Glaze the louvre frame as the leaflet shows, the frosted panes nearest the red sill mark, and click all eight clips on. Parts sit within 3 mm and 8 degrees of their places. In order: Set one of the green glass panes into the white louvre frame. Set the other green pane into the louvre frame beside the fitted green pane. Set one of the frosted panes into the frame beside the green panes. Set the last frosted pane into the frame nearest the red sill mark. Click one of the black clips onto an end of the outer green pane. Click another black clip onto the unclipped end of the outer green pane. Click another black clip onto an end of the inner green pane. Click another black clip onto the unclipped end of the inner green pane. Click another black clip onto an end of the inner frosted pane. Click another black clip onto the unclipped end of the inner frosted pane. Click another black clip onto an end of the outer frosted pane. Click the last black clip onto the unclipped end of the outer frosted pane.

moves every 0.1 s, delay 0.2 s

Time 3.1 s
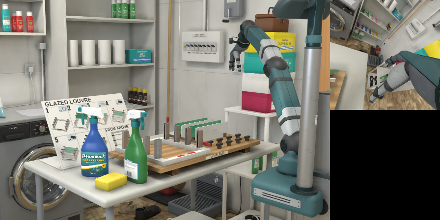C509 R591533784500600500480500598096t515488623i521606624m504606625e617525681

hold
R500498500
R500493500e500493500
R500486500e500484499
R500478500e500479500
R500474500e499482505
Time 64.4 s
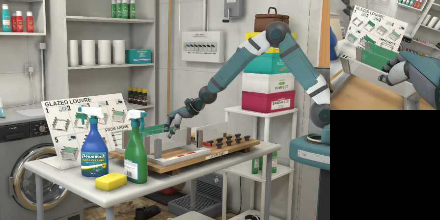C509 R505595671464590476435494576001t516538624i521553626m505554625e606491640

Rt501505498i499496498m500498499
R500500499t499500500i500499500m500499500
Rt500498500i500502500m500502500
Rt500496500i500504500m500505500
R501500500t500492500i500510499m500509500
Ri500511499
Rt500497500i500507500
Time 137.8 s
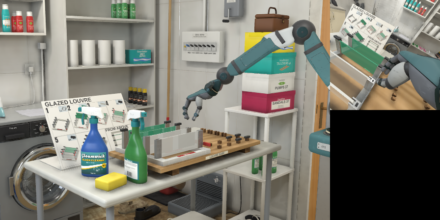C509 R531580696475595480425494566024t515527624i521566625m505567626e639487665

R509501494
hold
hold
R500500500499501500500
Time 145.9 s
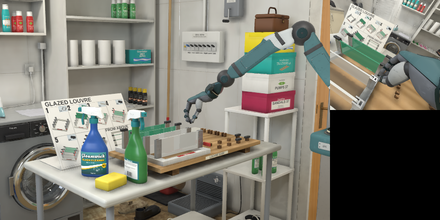C509 R526583694474594477426495567009t515535624i521560625m504559625e635489665

B569500499
B565500499
B560500499
B553500499
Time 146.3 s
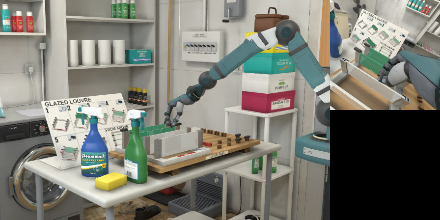C509 R505583673474594477426495568009t515535624i521560625m504559625e613489644

B546500499
B539500499
B531500500
B522500500
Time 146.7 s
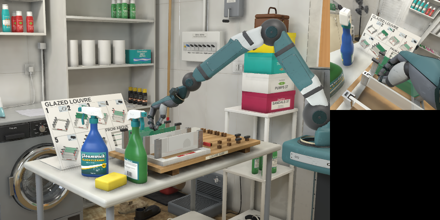C509 R489583658474594478427495568009t515535624i521560625m504559625e597489628

B513500500
hold
hold
hold
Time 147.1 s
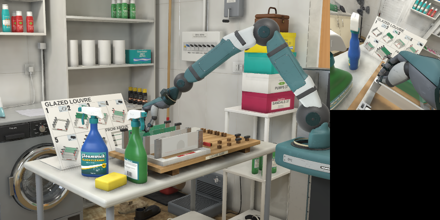C509 R482583651474594478427495568009t515535624i521560625m504559625e590489621

hold
hold
hold
R500503496
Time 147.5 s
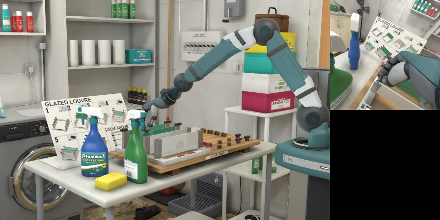C509 R482583651473594478427495568009t515535624i521560625m504559625e589489621

R500505493500499500500
R499507493
R500506496
R500504498
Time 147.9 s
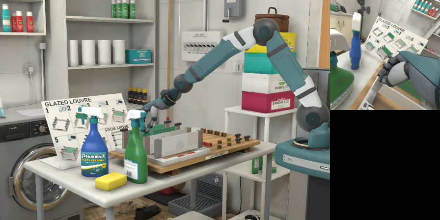C509 R482584649474594477426496567009t515535624i521560625m504559625e589489621

hold
R500501499500500500500
R500500500t500516494i499488496m501493497
R500500500
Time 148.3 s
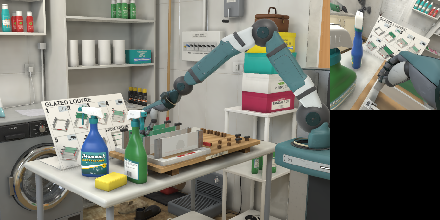C509 R481585648474594477426496567009t515535624i521560625m504559625e588489621

R500501500
R500502500
R500503500
R500503500
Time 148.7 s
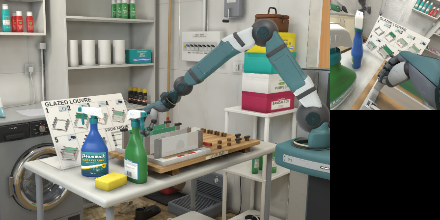C509 R481586648474594477426496567009t515535624i520559625m504558625e588490621

R500503500
R500503500
hold
R501501500
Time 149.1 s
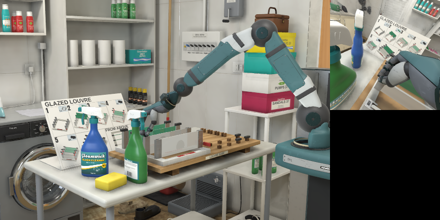C509 R481587648474594477426496567009t515535624i520559625m504558625e588490621

hold
hold
R500502500t502520492i500487495m500492496
R500504500t502523491i500485494m500491496
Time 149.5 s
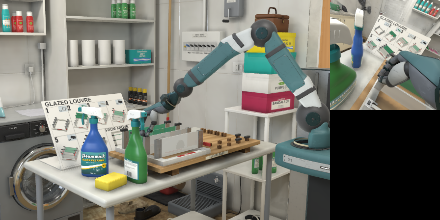C509 R481587648474594477426496567009t515535624i520559625m504558625e588490621

R500506500
R500507500t502523491
R500509500
R500511500
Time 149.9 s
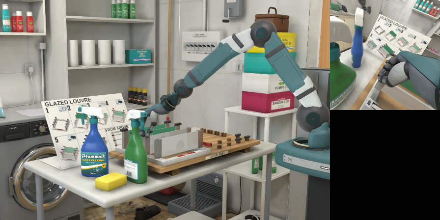C509 R481588648473594477426495567008t515535624i521559625m504558625e587490621

R500513500
R500513500t502524490m500492497
hold
hold
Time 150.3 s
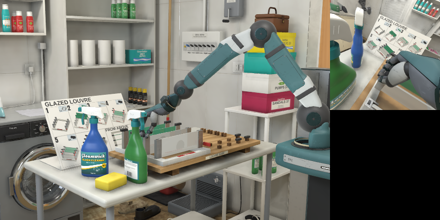C509 R481589648472593477426494567008t516535624i521558625m504558624e586491621

R500508500
R500503500
R500500500
R500497500
R500497500
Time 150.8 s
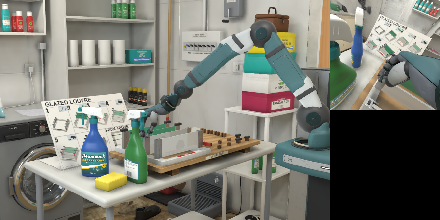C509 R481588648473594477426495567008t516536624i521559625m503558625e587491621

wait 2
Rt501512496i500492497m501496498
Rt501500500i500499500m500499500
Rt500498500i500502500m500502500
Rt500496500i500504500m499504500
Rt500494500i500507500m500508500
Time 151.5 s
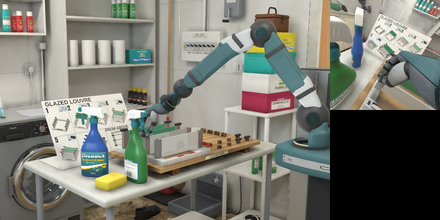C509 R481588648474594477426496567010t515535624i521559625m504559625e587490621

Rt500494500i500507500
Rt500496500i500503500m501504500
hold
R501495500
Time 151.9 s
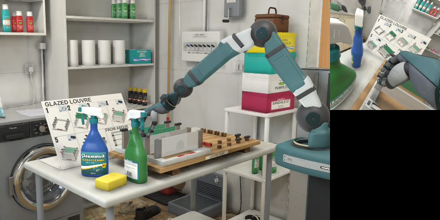C509 R481588648474594477426496567022t515529624i521566625m503566626e587490621

R500487500
R505481499
R515481497
R528487494
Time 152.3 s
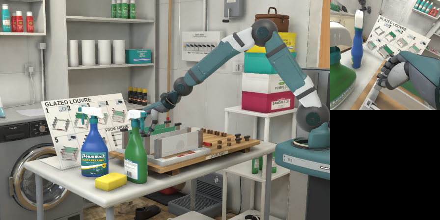C509 R481585648474594477426496567025t515527624i521566625m504567625e589489621

R539494492501500500500
R544500491501500499500
R544502491
R537502492
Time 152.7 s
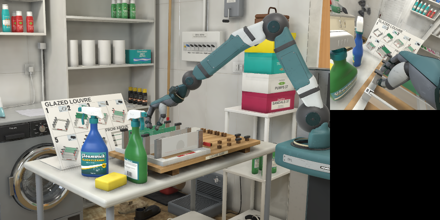C509 R492580646473594478426495567025t515527624i521566625m504567625e599484617

R527501494501500499500
R516501497
hold
hold
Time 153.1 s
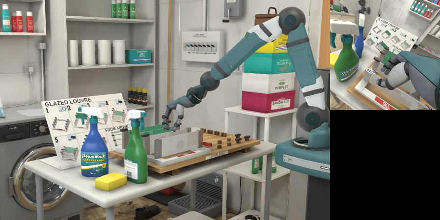C509 R507580643474594479426494567025t515527624i521566625m504567625e610480614

hold
hold
hold
B495500500
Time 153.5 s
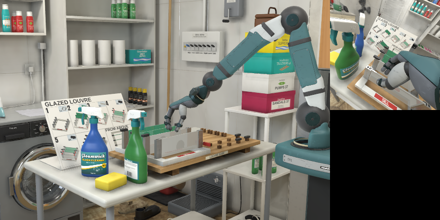C509 R509580643474594479426495567025t515527624i521566625m504567625e611479613

B487500500
B476500500
B467500500
B458500500
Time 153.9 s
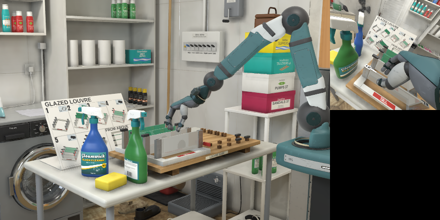C509 R511581645474594479426495567025t515527624i521566625m504567625e613479615

B450500500
B443500500
B437500500
B433500500
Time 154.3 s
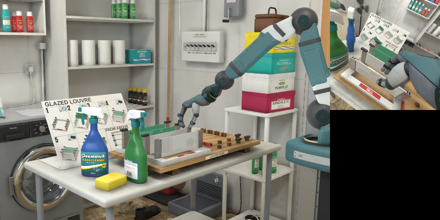C509 R525581658474594479426495567025t515527624i521566625m504567625e625479627

B430500500
B429500499
B428500499
B430500500
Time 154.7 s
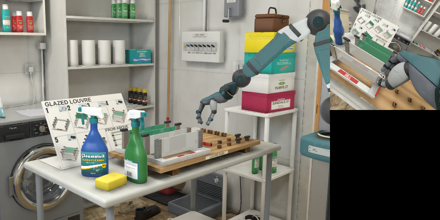C509 R545580678474594479426495567025t515527624i521566625m504567625e645479646

B433500500
B437500500
B442500500
B449500500
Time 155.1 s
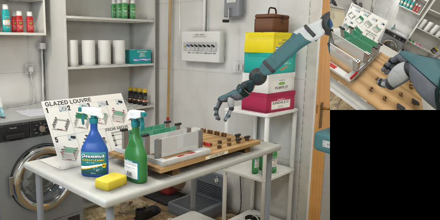C509 R566580698474594479426495567025t515527624i521566625m504567625e666479666

B457500500
B466500500
B475500500
B485500500
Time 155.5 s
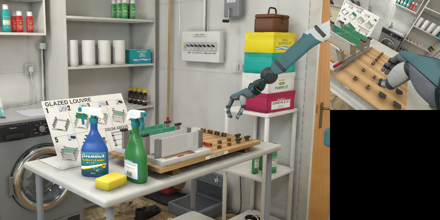C509 R580580712474594479426495567025t515527624i521566625m504567625e681479681

hold
hold
hold
hold
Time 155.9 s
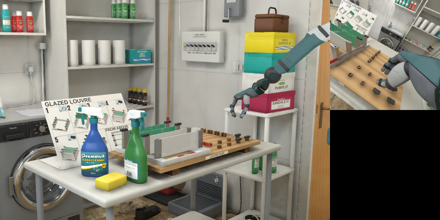C509 R584580716474594479426495567025t515527624i521566625m504567625e687479686

R502510502
R503521502
R504532504501500499500
R505537505
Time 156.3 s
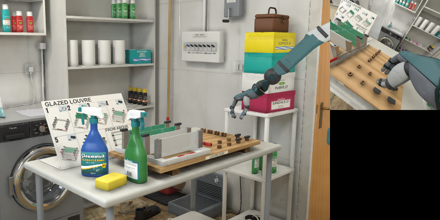C509 R585583716474594479426495567025t515527624i521566625m504567625e686479686

R505539505501500499500
R504537505501500499500
R503529503
R501521501
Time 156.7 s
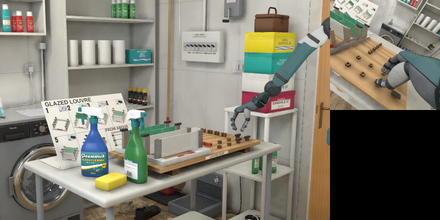C509 R586598718476595480426495567025t515527624i521566625m504567625e677483690

R501515500
R500513501
R500508501
hold
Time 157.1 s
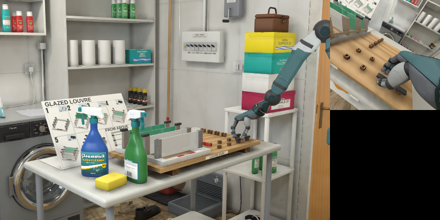C509 R587607718476595481426495567025t515527624i521566625m504567625e670486693

hold
Rt500505500i500496500m500495500
hold
Ri500496500m500494500
Rt500504500i500496500m500494500
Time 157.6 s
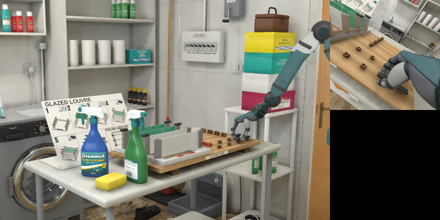C509 R587608718476595481426495567021t515529624i521564625m504565626e668487694

Rt500503500i500496500m500494500
Rt500503500i500496500m500494499
Rt500500499i500499500m500499499
Rt500507498i500496499m500498499
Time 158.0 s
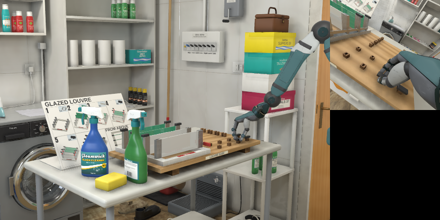C509 R587608718476595481426495567012t515533624i521560625m504558626e668487694

Rt501514496i500492497m500496498
Rt502518494i499489496m501494497
Rm501493497
Rt502517494i499489496m501492497
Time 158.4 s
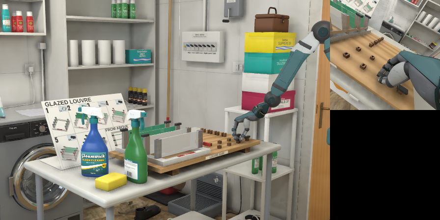C509 R587608718476595481426495567010t515534624i521559625m504558626e668487694

hold
hold
R500495500t501517494
R500488500
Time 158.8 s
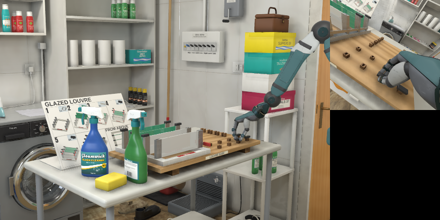C509 R587608718476595481426495567009t516535624i521559625m505557626e668487694

R500478500
R500469500
R496460501
R490455503
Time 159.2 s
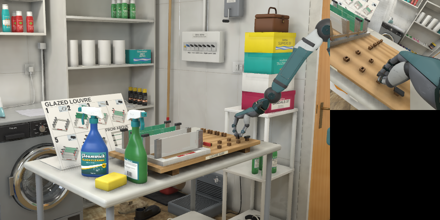C509 R587602718476595481426495567009t516534624i521559625m505557626e672485693

R477460509
R465471514
R458485516
R459494516
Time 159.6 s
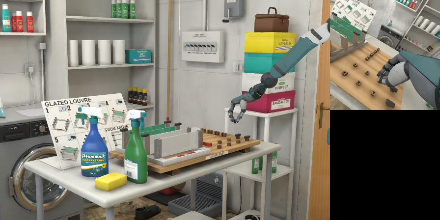C509 R580585721476595481426495567009t516534624i521559625m505557626e680481689

R468499513
R478500509
R489500504
hold
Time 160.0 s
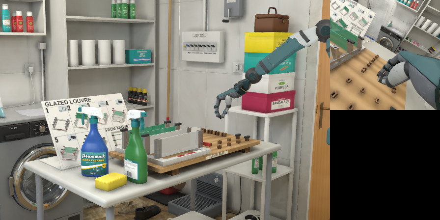C509 R565583727477595480426496567009t516534624i521559625m505557626e670486693

hold
hold
hold
B508500500
B521500500
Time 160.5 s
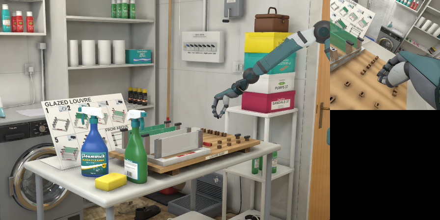C509 R563583727476595481426495567009t516534624i521559625m505557626e668487694

B536500500
B548500500
B556500500
B561500500
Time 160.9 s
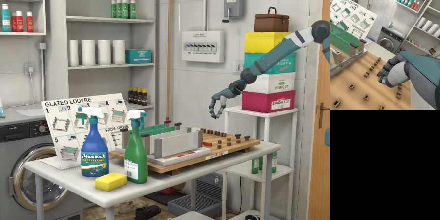C509 R558583722476595481426495567009t516534624i521559625m505557626e663487688

B562500499
B559500499
B551500500
B540500500
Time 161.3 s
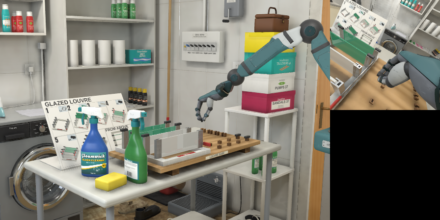C509 R540583705476595481426495567009t516534624i521559625m505557626e645487671

B526500500
B512500500
hold
hold
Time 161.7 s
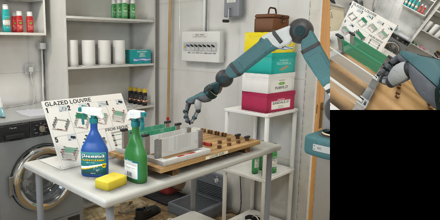C509 R527583693476595481426495567009t516534624i521559625m505557626e633487659

R500500500
hold
hold
hold
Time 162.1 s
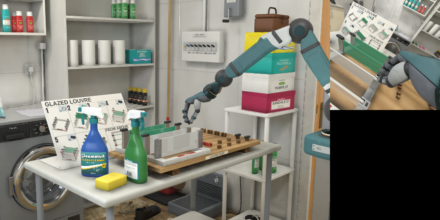C509 R527583693476595481426495567009t516534624i521559625m505557626e632487659

R500505500
R501509500501499500500
R501508500
hold
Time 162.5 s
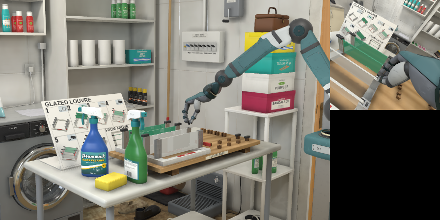C509 R527583693476595481426495567009t516534624i521559625m505557626e632487659

R500500500
hold
hold
R500501500
R500502500
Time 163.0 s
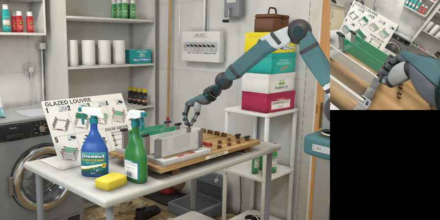C509 R527585693476595481426494567009t516534624i521559625m505557626e631488659

R500504500
R500504500
hold
hold
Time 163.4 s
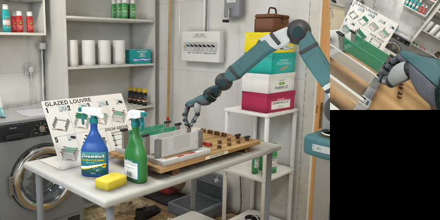C509 R527587693476595481426494567009t516534624i521559625m505557626e631488660

hold
R500502500t501522492i500486494m500491495
R500505500t502523491i500485494m500490495
R500506500
R500507500t502524491
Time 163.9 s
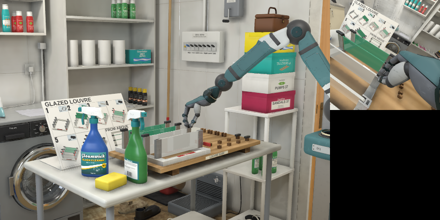C509 R527587693476595481426494567008t515534624i521558625m504557625e630488660

R500509500
R500511500
R500513500
R500513500
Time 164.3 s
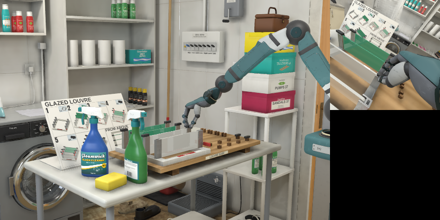C509 R527588693475595482426494567008t516534624i522558625m504557625e629489660

hold
hold
R500508500
R500503500
R500500500
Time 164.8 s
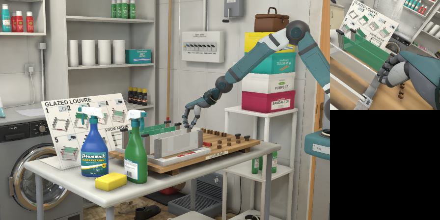C509 R527589693475595482426493567008t516534624i523558625m504557625e629489660

R500497500
R500497500
hold
R500498500500500500500
